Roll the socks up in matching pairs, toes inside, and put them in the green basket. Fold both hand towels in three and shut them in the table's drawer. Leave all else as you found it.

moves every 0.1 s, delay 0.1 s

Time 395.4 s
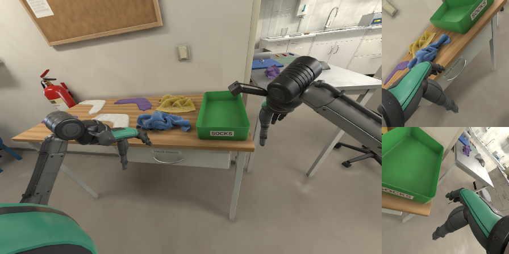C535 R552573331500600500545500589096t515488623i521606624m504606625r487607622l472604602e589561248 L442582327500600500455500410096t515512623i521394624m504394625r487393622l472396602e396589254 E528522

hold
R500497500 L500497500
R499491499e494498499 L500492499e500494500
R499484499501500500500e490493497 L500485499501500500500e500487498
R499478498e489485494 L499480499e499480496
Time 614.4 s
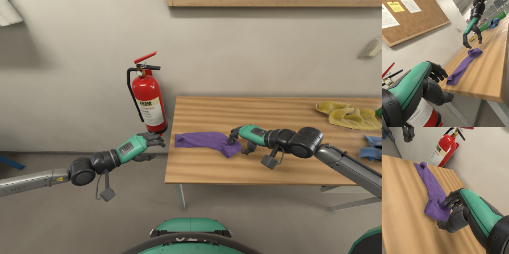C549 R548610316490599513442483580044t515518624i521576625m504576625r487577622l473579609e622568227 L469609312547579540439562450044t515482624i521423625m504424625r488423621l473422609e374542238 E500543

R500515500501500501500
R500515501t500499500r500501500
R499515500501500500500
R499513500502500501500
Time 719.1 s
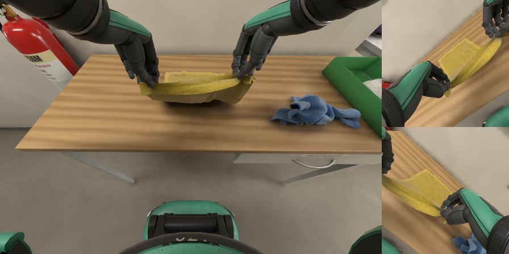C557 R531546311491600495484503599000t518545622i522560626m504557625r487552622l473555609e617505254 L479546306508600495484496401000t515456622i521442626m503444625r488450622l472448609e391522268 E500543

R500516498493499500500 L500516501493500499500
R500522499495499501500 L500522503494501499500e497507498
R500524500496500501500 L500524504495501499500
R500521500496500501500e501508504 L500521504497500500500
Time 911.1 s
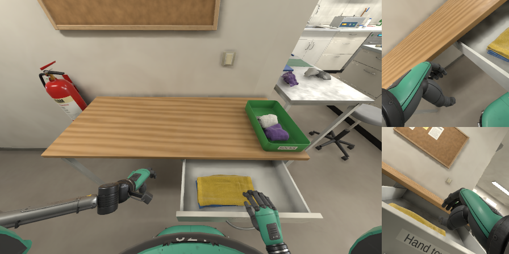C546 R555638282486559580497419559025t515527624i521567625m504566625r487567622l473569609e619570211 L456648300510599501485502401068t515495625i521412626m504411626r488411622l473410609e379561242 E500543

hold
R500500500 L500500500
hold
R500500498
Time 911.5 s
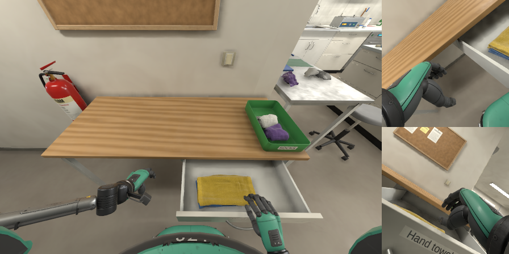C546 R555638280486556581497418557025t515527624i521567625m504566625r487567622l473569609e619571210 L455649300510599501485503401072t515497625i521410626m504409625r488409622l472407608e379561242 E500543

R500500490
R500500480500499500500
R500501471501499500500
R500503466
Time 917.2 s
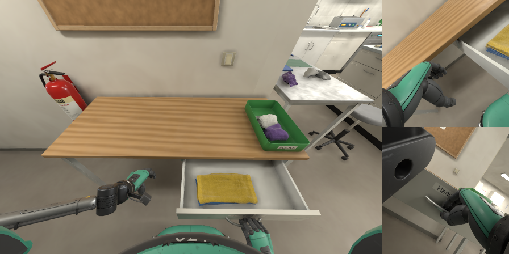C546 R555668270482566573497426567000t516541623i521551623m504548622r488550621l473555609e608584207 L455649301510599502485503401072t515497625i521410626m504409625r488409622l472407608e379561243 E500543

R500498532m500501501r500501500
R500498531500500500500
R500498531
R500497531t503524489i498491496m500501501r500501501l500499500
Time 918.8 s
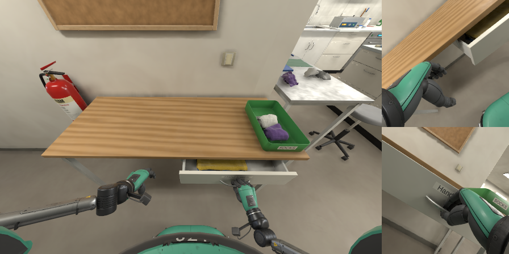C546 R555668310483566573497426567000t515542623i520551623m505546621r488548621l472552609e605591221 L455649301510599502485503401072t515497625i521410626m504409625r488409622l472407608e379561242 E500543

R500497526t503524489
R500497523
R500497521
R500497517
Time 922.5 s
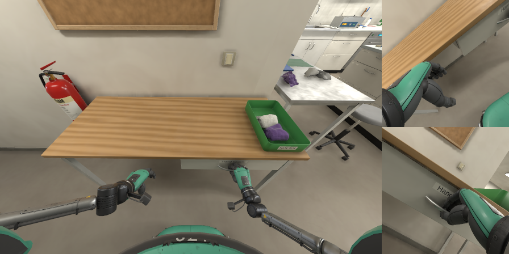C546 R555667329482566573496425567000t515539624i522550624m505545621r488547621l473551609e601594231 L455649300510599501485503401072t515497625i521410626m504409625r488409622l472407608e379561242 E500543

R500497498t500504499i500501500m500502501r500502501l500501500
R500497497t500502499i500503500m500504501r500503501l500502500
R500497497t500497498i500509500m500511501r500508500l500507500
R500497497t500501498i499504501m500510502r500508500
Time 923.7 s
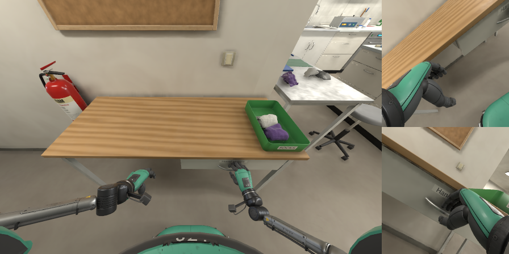C546 R555666326482566572497426567022t515528625i521565625m504565624r487567621l473568609e603593229 L455649301510599501485503401072t515497625i521410626m504409625r488409622l472407608e379561242 E500543

R501498505m499516504
R501493503m499515504
R501488500t500498500i500502500m499517504r500504500l500502500
R500484495501499499500m500517503r500501500
R500483490t500498500i500503500m500515502l499502500
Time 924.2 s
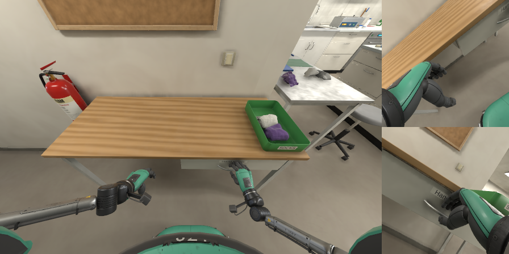C546 R556663325482566573497426567027t515527625i521566625m504570626r487570622l473569609e604592228 L455649300510599501485503401072t515497625i521410626m504409625r488409622l472407608e379561242 E500543

R500483485t500497500i500504500m500512501r500501500l499503500
R500485481t500497500m500505500l500503500
R500487481t500495500i500504500m500496499r500504500l500505500
R500490482t500495500i500504500m500491498r500504500l500504500
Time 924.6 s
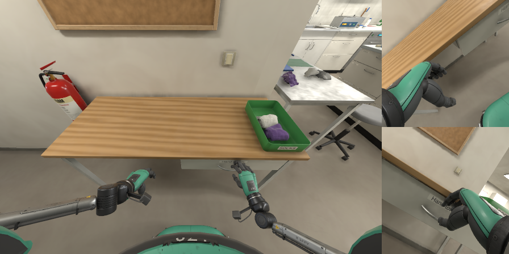C546 R556655319482566573496425566039t515524625i521570625m504584628r487571622l473573609e609587223 L455649300510599501485503401072t515497625i521410626m504409625r488409622l472407608e379561242 E500543

R500492483499500500500t500495500i500505500m500493498r500505500l500505500
R499493484i500503500r500503500l500503500
R500494485499500500500t501495500i500505500m500502500r500505500l500505500
R500495486498500500500t501498500i500502500m500501500r500502500l500502500
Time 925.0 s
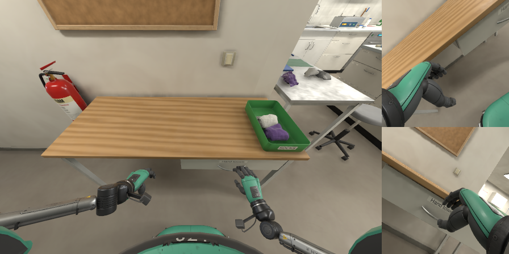C546 R556652311482567572496426567043t514518625i521575626m504576625r487576622l473578609e613582220 L455649300510599501485503401072t515497625i521410626m504409625r488409622l472407608e379561242 E500543

R500495487t500494500i500505500m500505500r500505500l500505500
R500496487499500500500t500498500i500502500m500502500r500501500l500501500
R500496487499500500500t500494500i500506500m500506500r500506500l500505500
R500496487498500500500t500498500i500502500m500501500r500502500l500502500
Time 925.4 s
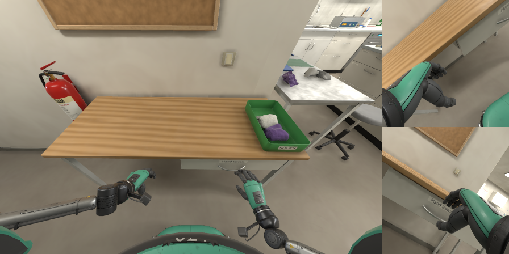C546 R556650306483569571496428569051t515514625i521580626m504580626r487580622l473582609e615579218 L455649300510599501485503401072t515497625i521410626m504409625r488409622l472407608e379561242 E500543

R500496488t500493500i500506500m500506500r500507500l500506500
R501498489499500500500t500498500i500502500m500502500r500502500l500502500
R501498491499500500500t500493500i500506500m500507500r500506500l501502500
R500499492t500497500i500503500m500503500r500502500l500502500
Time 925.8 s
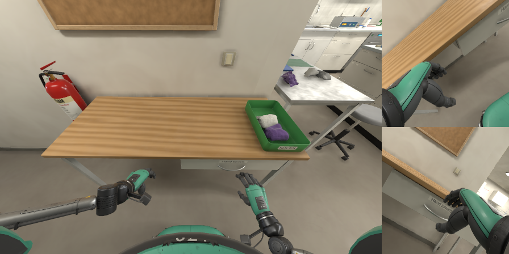C546 R556649300483570569496429571062t515509625i521585626m504585626r487586622l473588609e617576216 L455649300510599501485503401072t515497625i521410626m504409625r488409622l472407608e379561242 E500543

R500499494499499500500t500495500i500505500m500505500r500505500l500505499
R500499496
R500500498499500500500
hold
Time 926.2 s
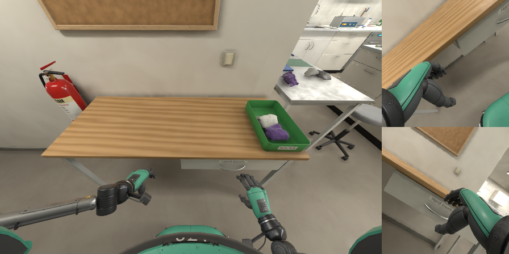C546 R556649298482571568496430571072t515504625i521590626m504590626r487591622l473592608e618574216 L455649300510599501485503401072t515497625i521410626m504409625r488409622l472407608e379561242 E500543

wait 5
R500500501
hold
hold
hold
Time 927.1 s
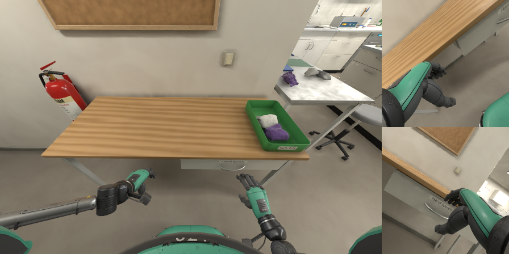C546 R556649298482571568496430572073t515503625i521591626m504591626r487591622l473593608e618574216 L455649300510599501485503401072t515497625i521410626m504409625r488409622l472407608e379561242 E500543

hold
hold
hold
hold
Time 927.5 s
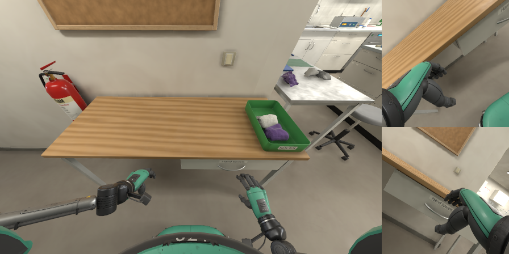C546 R556649298482571568496430572073t515503625i521591626m504591626r487591622l473593608e618574216 L455649300510599501485503401072t515497625i521410626m504409625r488409622l472407608e379561242 E500543

hold
hold
hold
hold
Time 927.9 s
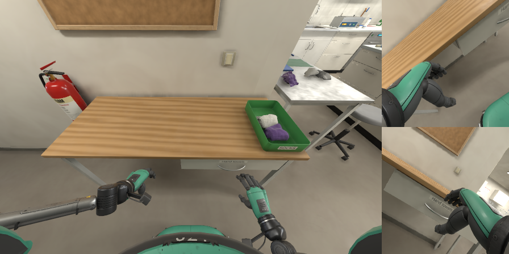C546 R556649298482571568496430572073t515503625i521591626m504591626r487591622l473593608e618574216 L455649300510599501485503401072t515497625i521410626m504409625r488409622l472407608e379561242 E500543

done
